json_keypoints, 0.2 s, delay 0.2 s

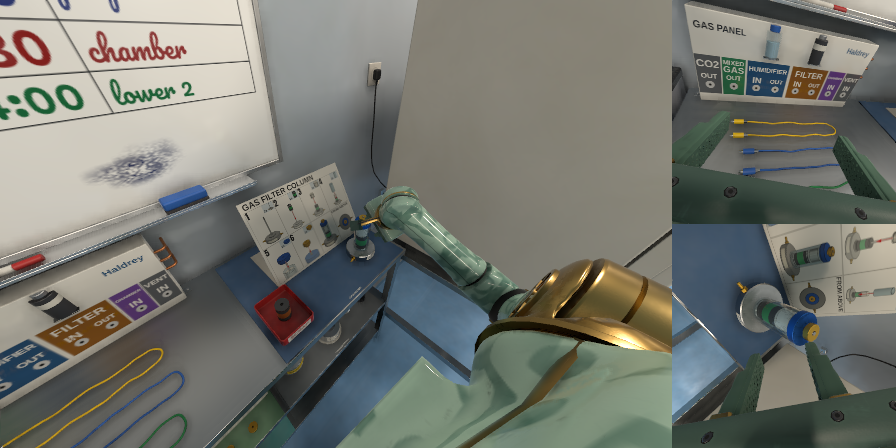R 457 -450 223, 57 -30 -77, 80 2 59, 45. L 359 409 211, 94 -12 -31, -12 -99 0, 110. Base. Head -37 40. Camera 116 -51 658, 61 -46 -64, -60 -80 0
{"right": {"points": [388.7, -414.1, 314.4, 431.0, -450.4, 203.3, 483.3, -449.2, 241.9]}, "left": {"points": [246.2, 423.2, 249.2, 351.3, 344.7, 211.4, 367.2, 473.8, 211.4]}, "base": [0.0, 0.0, 0.000], "head": [-0.646, 0.697]}

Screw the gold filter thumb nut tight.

{"done": true}
